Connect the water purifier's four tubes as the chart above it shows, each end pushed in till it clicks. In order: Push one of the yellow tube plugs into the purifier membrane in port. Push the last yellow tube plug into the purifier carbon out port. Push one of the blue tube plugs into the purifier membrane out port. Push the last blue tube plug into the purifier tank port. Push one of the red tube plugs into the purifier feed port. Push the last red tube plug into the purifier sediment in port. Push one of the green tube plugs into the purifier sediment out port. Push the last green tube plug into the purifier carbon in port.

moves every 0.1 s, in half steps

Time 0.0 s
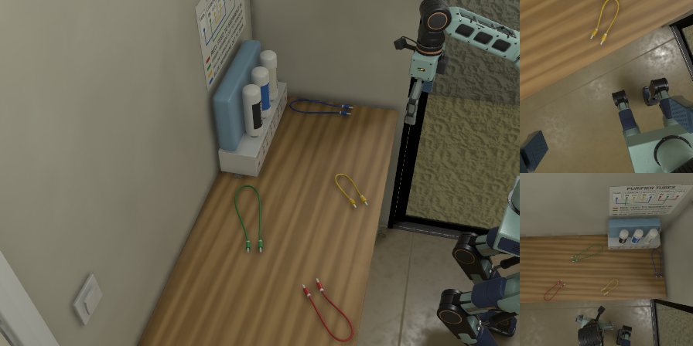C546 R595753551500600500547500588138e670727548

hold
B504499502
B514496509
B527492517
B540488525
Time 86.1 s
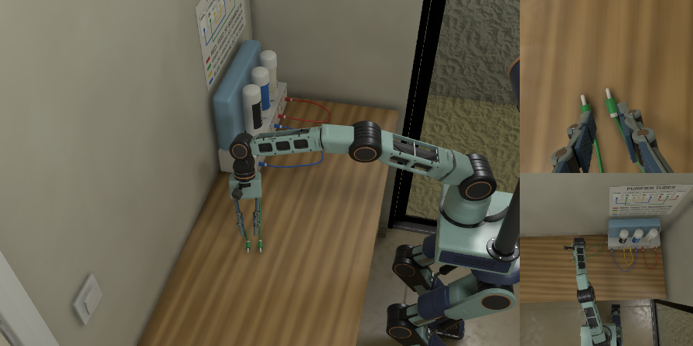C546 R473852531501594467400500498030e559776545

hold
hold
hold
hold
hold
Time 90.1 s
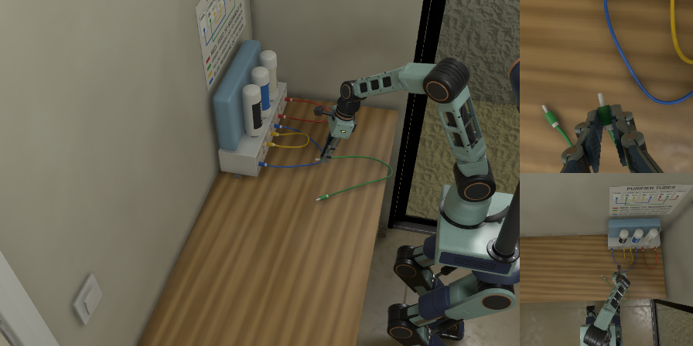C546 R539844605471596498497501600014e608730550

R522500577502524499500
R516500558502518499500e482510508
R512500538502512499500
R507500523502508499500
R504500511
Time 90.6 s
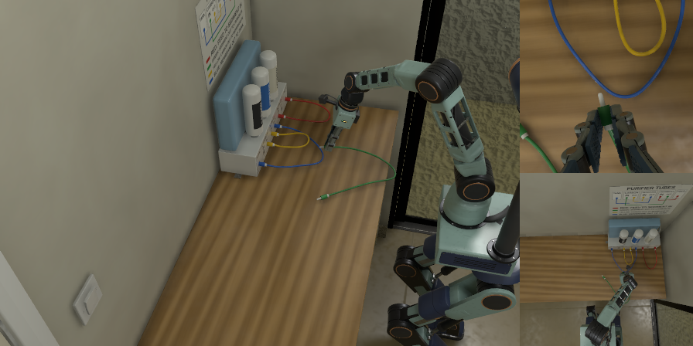C546 R542844618471596503510500599014e605732553

hold
hold
hold
hold
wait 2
B500499500
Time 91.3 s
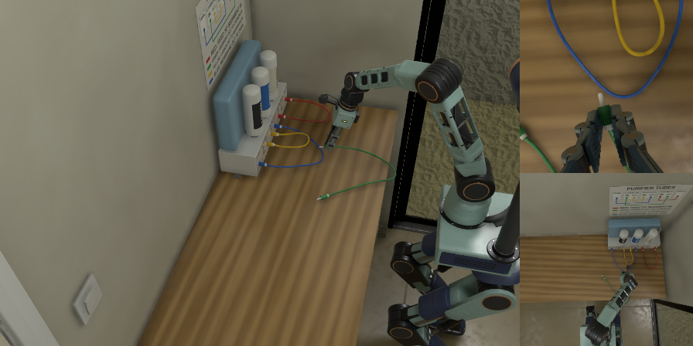C546 R542844618471596503510500599014e604732553

B500496500
B500491500
B500485500
B500479500
B499474500
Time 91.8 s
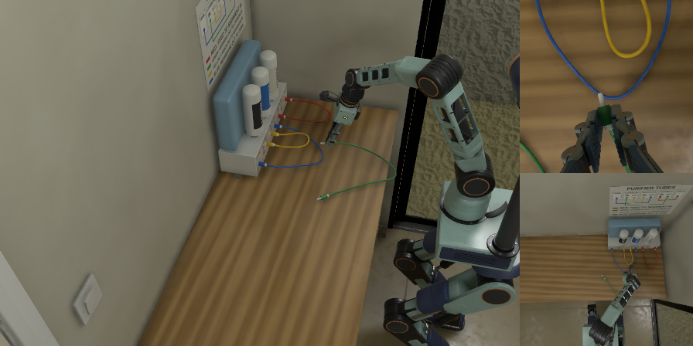C546 R544844623471596504510499599014e606732559

B499470500
B499468500
B500466500
B500465500
B499465499
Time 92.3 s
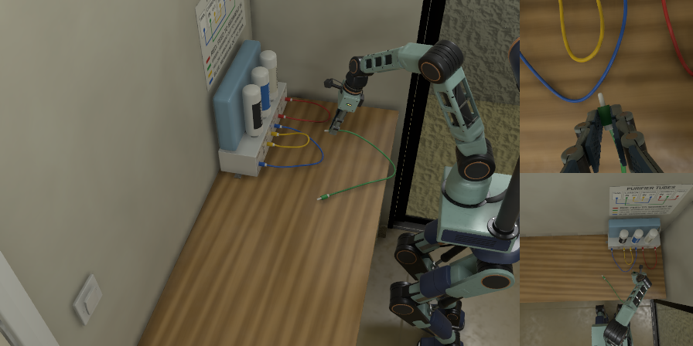C546 R549844641471596503510500599014e611732576

B499467499
B499469500
B500473500
B500477500
B500483500
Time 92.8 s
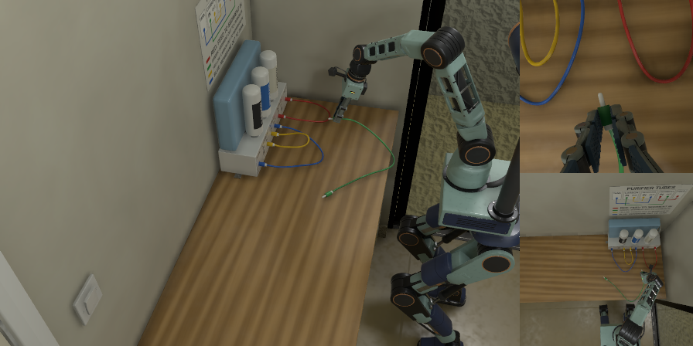C546 R553844655471596503510500599014e616732591

B500489500
B500495500
hold
hold
hold
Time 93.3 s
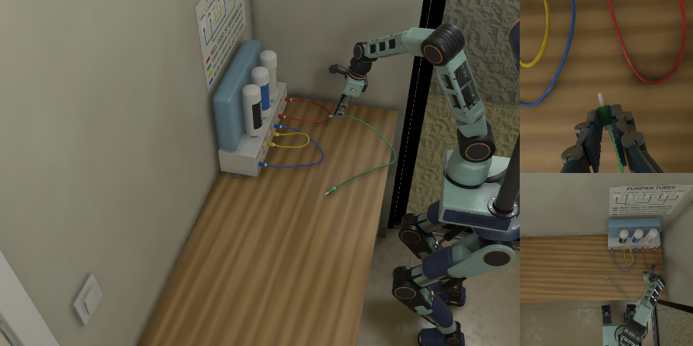C546 R554844659471596503510500599014e616732594

hold
hold
hold
hold
hold
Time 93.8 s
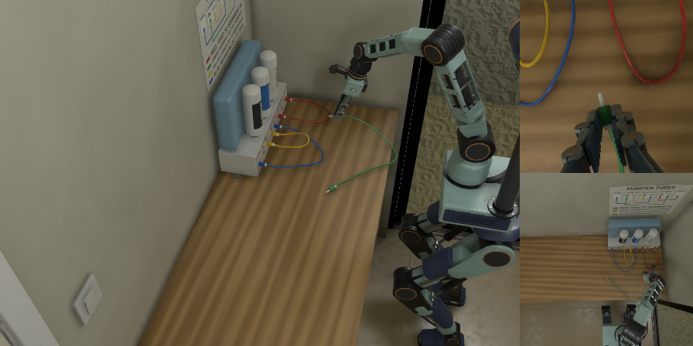C546 R554844659471596503510500599014e616732594

hold
hold
hold
hold
R483502514500502500500
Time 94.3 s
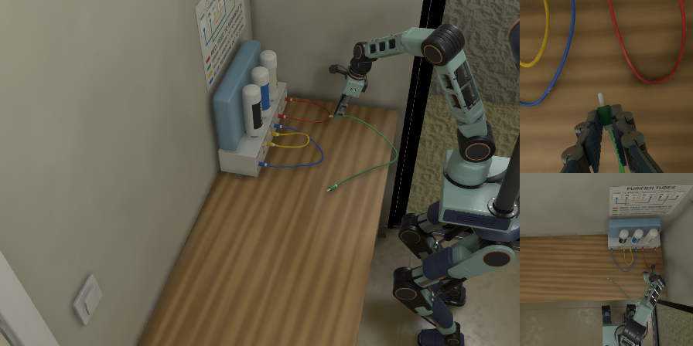C546 R554844659471596503510500599014e616732594

R461502529500506500500
R439504547500510500500
R424506560500512500500
R414508565501512502500
R410512568501514502500
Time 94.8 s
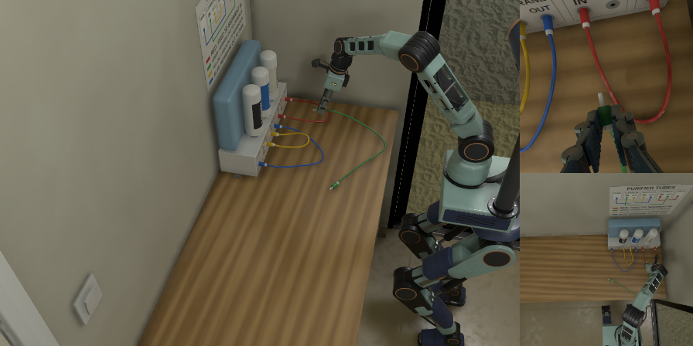C546 R537845672472596505519500598014e600743601

R414520565501514504500
R419530555501510504500e439572538
R437536539503506503500
R451538524503504501500
R469532514
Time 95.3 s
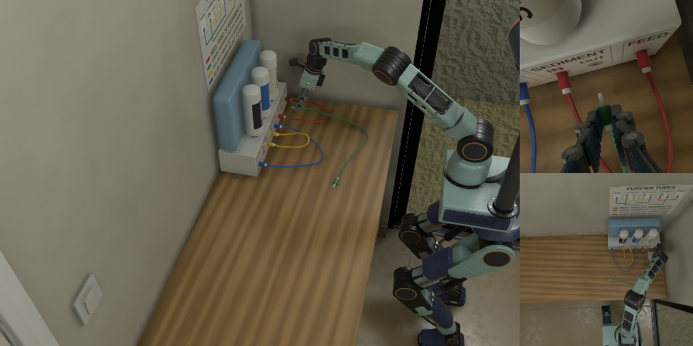C546 R518853684473596507527500596014e586761611

R482524508
R492510502
R498502501
hold
hold
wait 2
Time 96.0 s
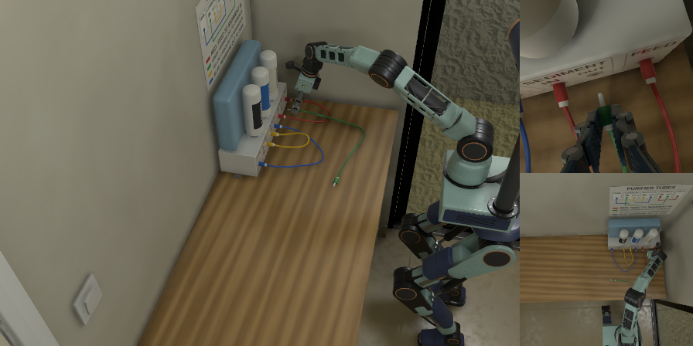C546 R515857685472596508527500596014e584763612

R490498503501500502500
R481498506
R479500507
R482500504
R485500505
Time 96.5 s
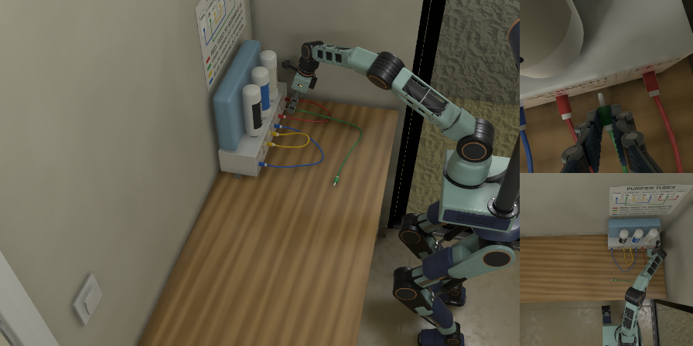C546 R511856686472596508527500596014e583766614

R483500505501500502500
R481500506
R479500507
R477498507
R475498508501500504500
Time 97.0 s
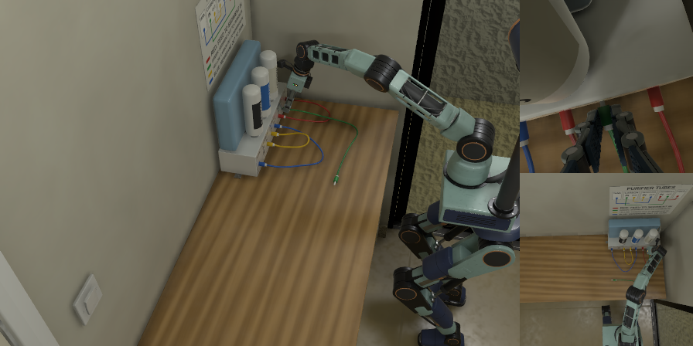C546 R507856688472596508527500596014e581770616

R475498508
R471498507
hold
R481498506
R489498504
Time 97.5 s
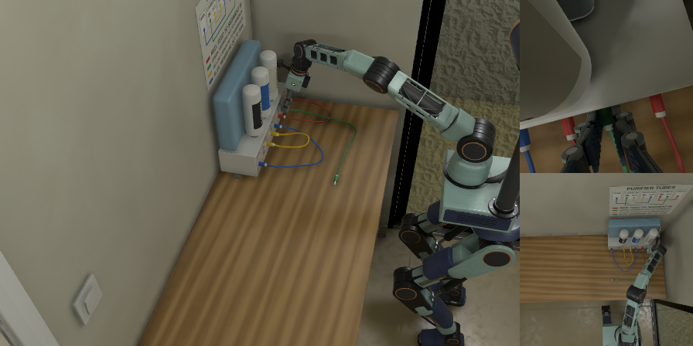C546 R506856688472596507527501596014e581773618

R496498501
R502498499503500503500
R506498498
R508498498500500500500
hold
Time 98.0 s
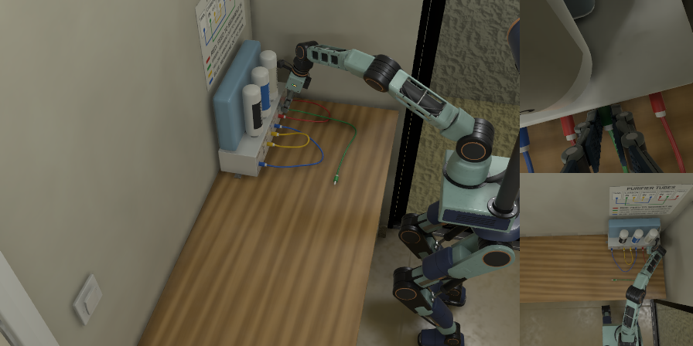C546 R506857688470595509527500596014e581770616

hold
R504498499500500500516
R502496499
R510480497
R522462489500498500500
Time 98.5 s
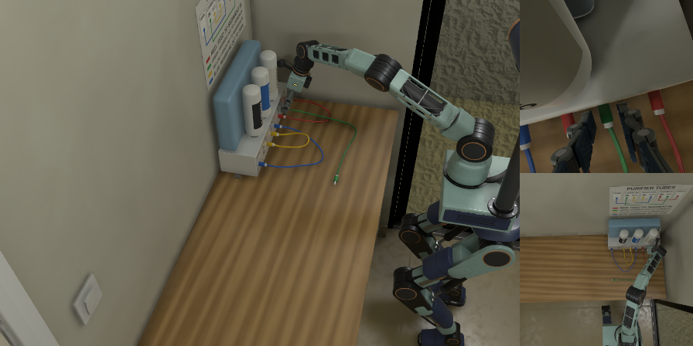C546 R507855688470595509528500596030e582768615

R538446467500486500500
R549444443499474498500e537430459
R553462414499460498500
R548484394499448496500
R546498387499442496500
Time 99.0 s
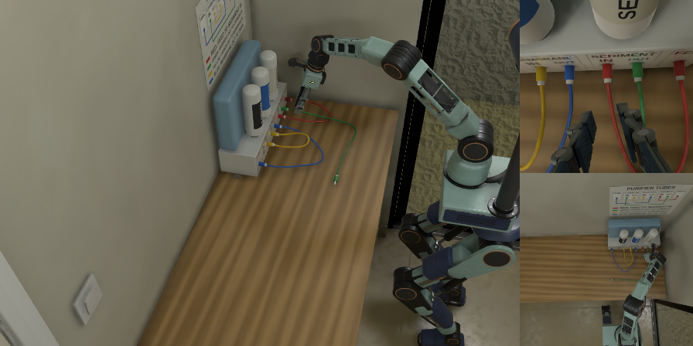C546 R518844673469595502505499600030e593750605

R545504385499438496500
R545506383499438496500
R545506385499440496500
R545506383499438496500e536470468
R545506383501438496500
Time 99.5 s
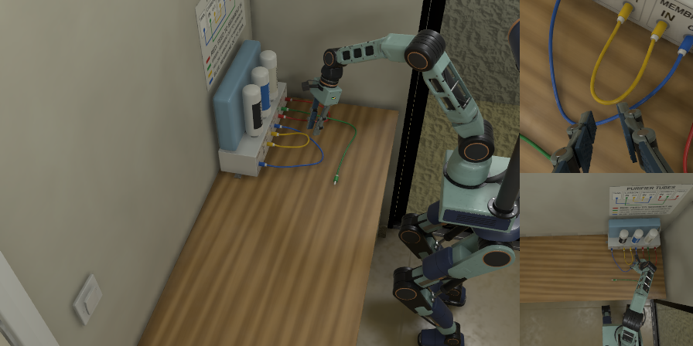C546 R532845639475596485446499584030e606738596

R545508383501438496500
R544506387499440496500
R543506392499442496500
R538508402501448496500
R531514419499458498500
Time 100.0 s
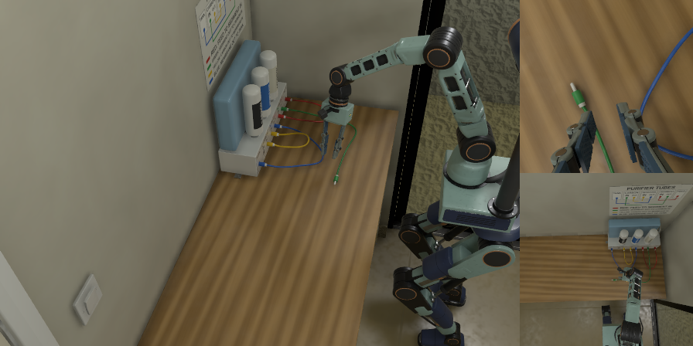C546 R543847612486596477412499548030e616732590

R523520440499468498500
R514522466499482498500
R505522484499492498500
R503514495
hold
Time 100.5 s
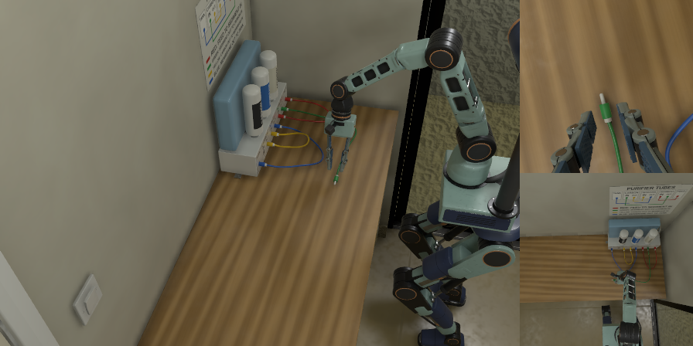C546 R547852600493596475404500528030e616732588

hold
R500522500498500501500
R502546499496500501500
R504556499496500501500
R504548499
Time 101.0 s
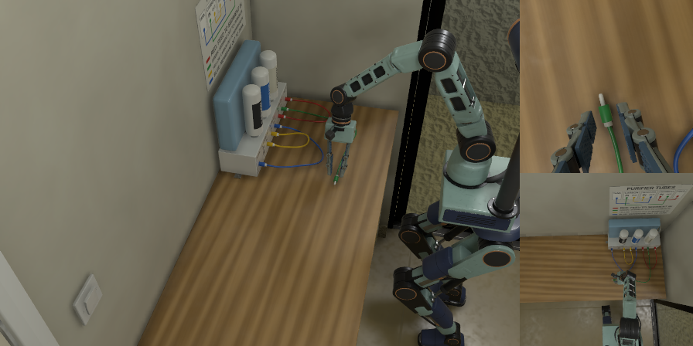C546 R548860600492596473404501528030e611734590

R504532499499500503500
R500518500499500503470
hold
R500504500
R500504500
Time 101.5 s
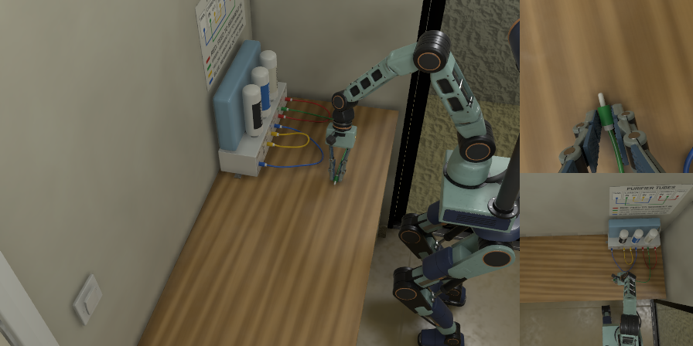C546 R548865600492595472404500528014e609736592

hold
hold
R500498500
R498480501
R495456504500504500500e520486485
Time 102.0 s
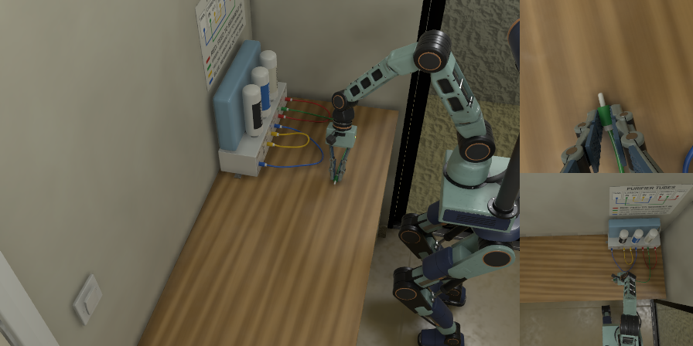C546 R548863600491596472404500528014e610735591

R480438510500520500500
R461436516500538500500
R447450525500550500500
R442470529500556500500
R440482529500560500500
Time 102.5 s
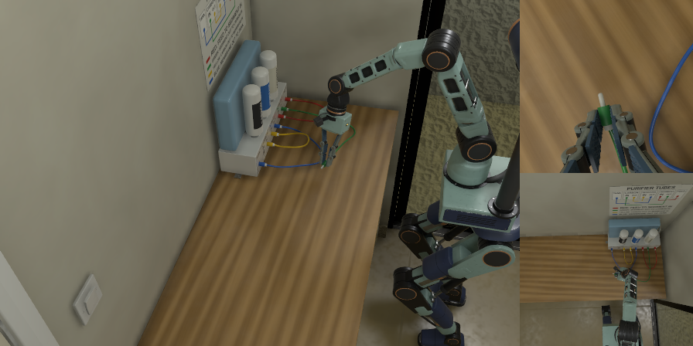C546 R537849605482596477420500560014e614733588

R438484530500560500500
R438484530501560502500
R438486530501560502500
R440490529501560502500
R441498531500560500500
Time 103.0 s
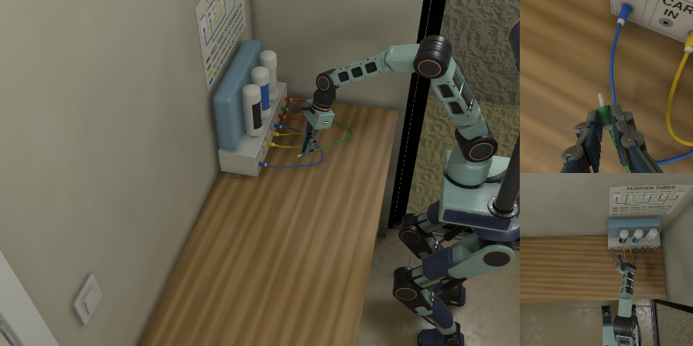C546 R521846613473596489465500594014e607736584

R439502532501560502500e457530470
R438508530501560502500
R438516528501556502500
R438524528501550502500
R447534523501536502500
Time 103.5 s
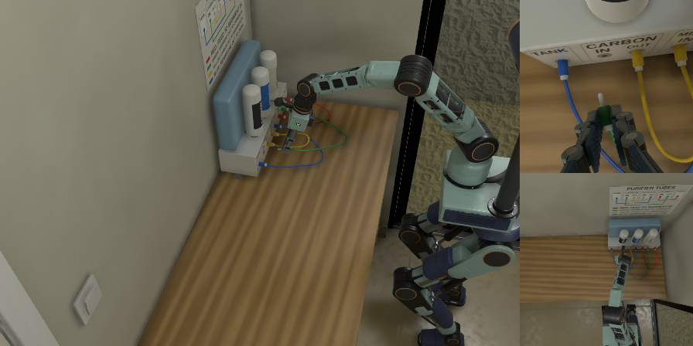C546 R506848621471596503513501599014e593747577

R457540518501522502500
R471534513501510502500
R481522506
R492510501
R498504501
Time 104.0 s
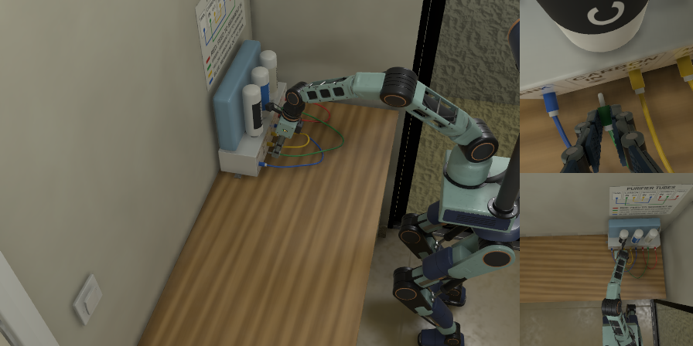C546 R496856624472596508527500596014e585754577

hold
hold
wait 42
R490500503
R483500505502502499500
R481500506
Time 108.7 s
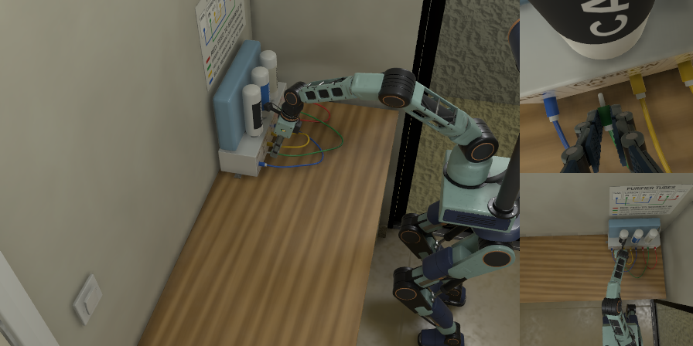C546 R495856625472596508527500596014e584756578

R480500504
R481500506
R479500507
R477498507
R475498508499500504500
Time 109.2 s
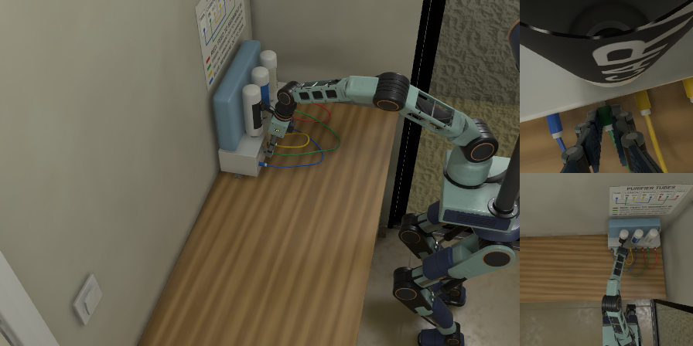C546 R490857626473596508528500596014e581760579

R475498508
R471498509502500506500
hold
hold
R489498504
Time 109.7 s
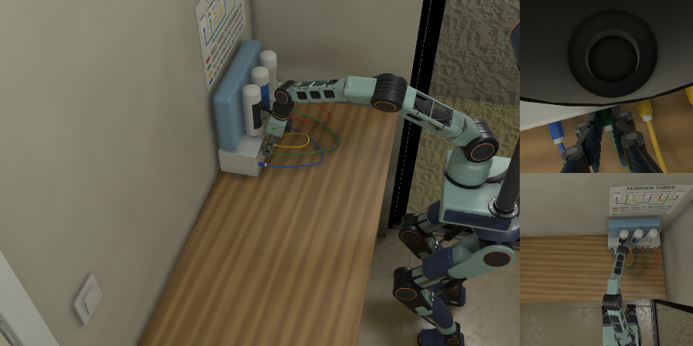C546 R489857626473596507527500596014e579762581

R496498501
R502498499501500504500
R506498498
R508498498
hold
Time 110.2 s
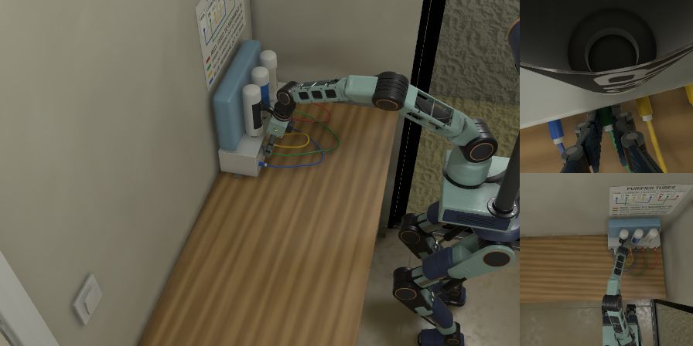C546 R489857626471595508527500596014e581760580

hold
R504498499499500498516
R502496499500500500500
R508482498e507490489
R519462494500500500518
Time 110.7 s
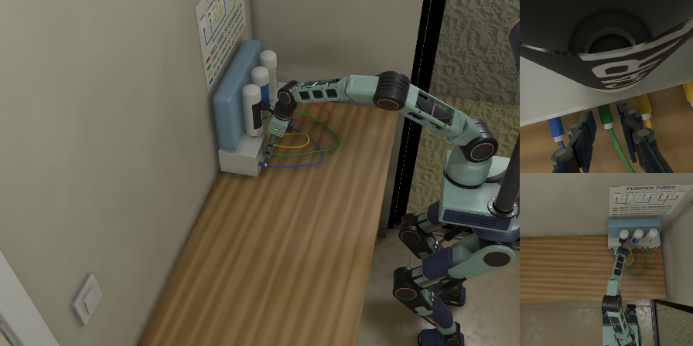C546 R490855626471595508528500596030e582759579

R534438489
R546422487500500500539
R556410484
R562408483499500498540
R561414481499500498540
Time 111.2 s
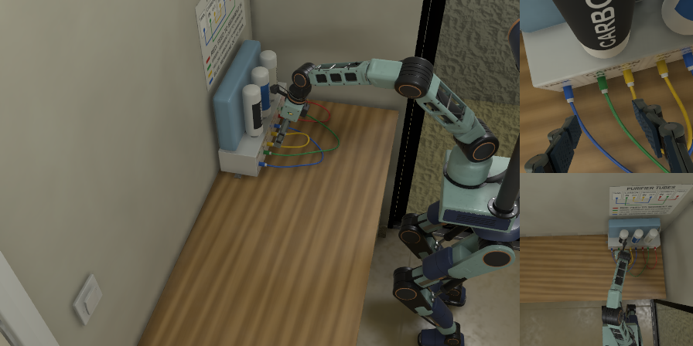C546 R502834622470595508527500596074e597744575

R557422482499500498540
R548436487499502498540e551468490
R537450490499502498536
R525466492
R517478495
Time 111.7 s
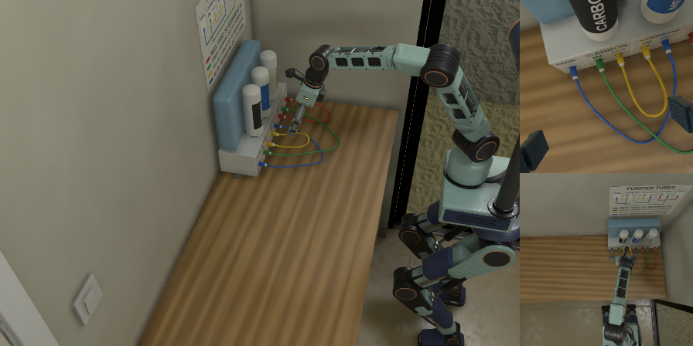C546 R514818619470595508528501596138e611734573

R508490498
hold
hold
hold
R500500500
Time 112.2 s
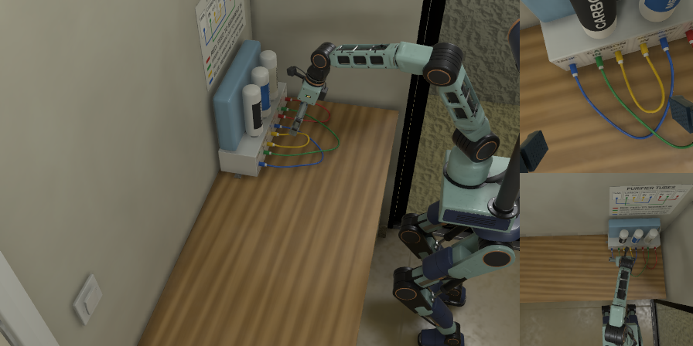C546 R515817619471595508528500596138e612734573

hold
hold
hold
hold
hold
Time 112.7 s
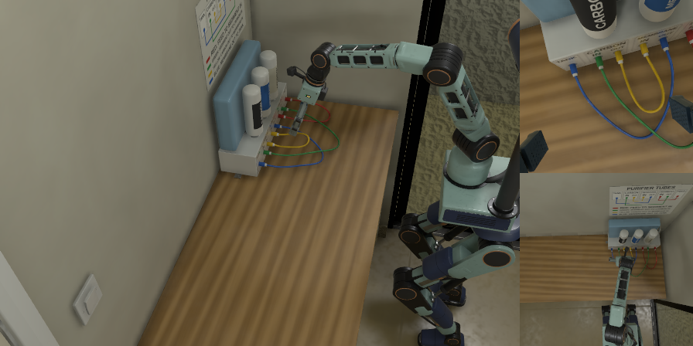C546 R515817619471595508528501596138e612734573

done
